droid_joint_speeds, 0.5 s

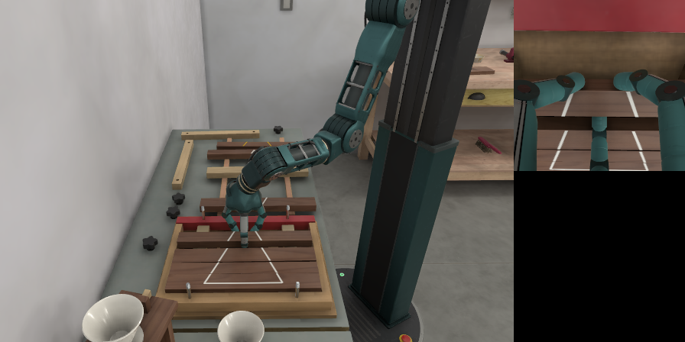R joints -11 18 81 -36 -82 -111, 518 27 53, 3 3 -100, -54 84 1, 44, tips 0 -27 151, 23 13 151, -33 19 153. Torso joints 811. Base. Camera 867 758 739, -40 -76 -52, -88 47 -1

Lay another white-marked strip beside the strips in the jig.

[0.00, 0.00, 0.00, 0.00, 0.00, 0.00, 0.55, 0.000, -0.049, 0.010, 0.054, 0.031, 0.013, -0.045, 0.026, 0.013, 0.000, 0.000, 0.000, 0.000]
